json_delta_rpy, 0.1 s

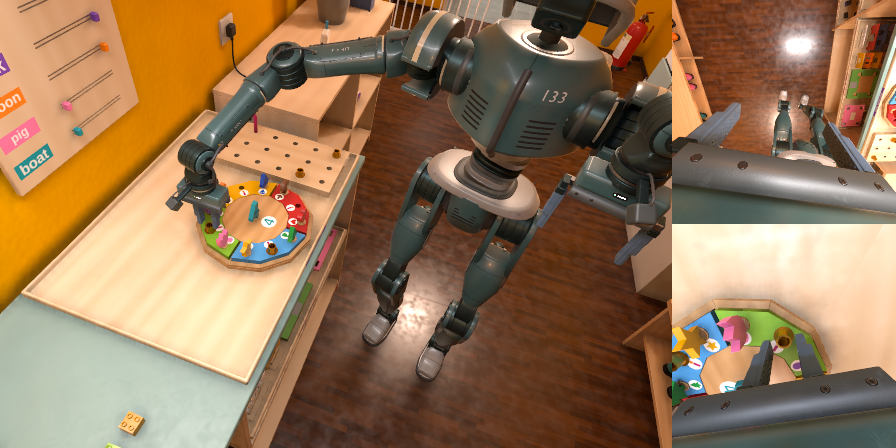R 483 -520 76, 0 -1 -100, 25 -97 0, 31. L 358 201 437, 0 0 -100, 0 -100 0, 110. Base. Camera 950 80 911, -59 -31 -75, -55 83 10

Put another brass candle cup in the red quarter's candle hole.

{"right": {"position": {"x": -12.2, "y": 1.9, "z": 17.4}}}
